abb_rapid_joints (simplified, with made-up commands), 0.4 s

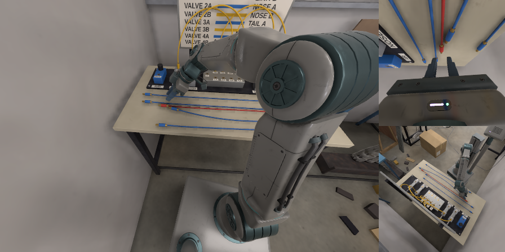R joints -22 14 10 101 41 57 85, 429 371 73, -11 61 -78, -97 -26 -6, 25. Torso joints 250. Base. Camera -4 168 454, 59 14 -79, 24 -97 0
MoveAbsJ [-22.4,13.7,9.9,101.5,40.6,56.8,85.3], v10, fine, tool0;
g_MoveTo 25.1;
Set_torso [250.3];
Set_base [0.0,0.0,0.0];

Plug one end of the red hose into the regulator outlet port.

MoveAbsJ [-20.7,15.1,10.4,104.9,46.9,54.8,82.9], v60, fine, tool0;
